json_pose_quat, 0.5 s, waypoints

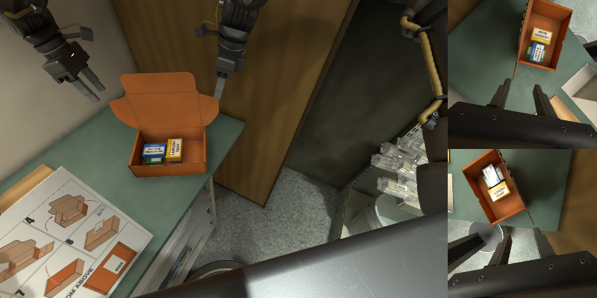R 602 -120 1034, 5 23 -97, 91 -40 -5, 43. L 670 231 1035, -6 -25 -97, -99 15 2, 44. Base. Camera 122 -18 1387, 59 -14 -80, -23 -97 0
{"right": {"position": [0.602, -0.120, 1.034], "rotation": [0.082, -0.833, -0.541, -0.082], "gripper": 0.043}, "left": {"position": [0.670, 0.231, 1.035], "rotation": [0.107, 0.648, -0.750, 0.076], "gripper": 0.044}, "base": [0.000, 0.000, 0.000]}

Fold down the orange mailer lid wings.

{"right": {"position": [0.630, -0.113, 1.028], "rotation": [0.092, -0.762, -0.634, -0.094]}, "left": {"position": [0.690, 0.223, 1.031], "rotation": [0.107, 0.637, -0.760, 0.077]}}
